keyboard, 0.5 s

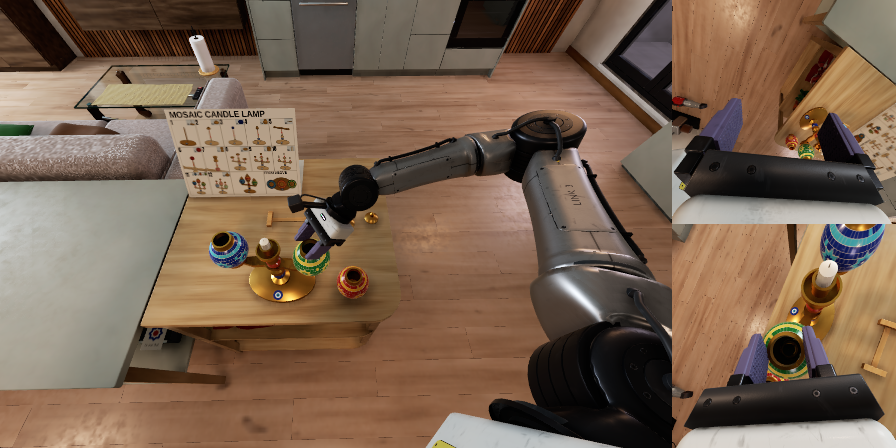R -61 506 268, -60 71 -36, -51 0 86, 44. L -405 309 -81, 0 100 0, -35 0 94, 94. Base. Camera 754, 0 84 54, 100 0 0

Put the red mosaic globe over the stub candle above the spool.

R> z21
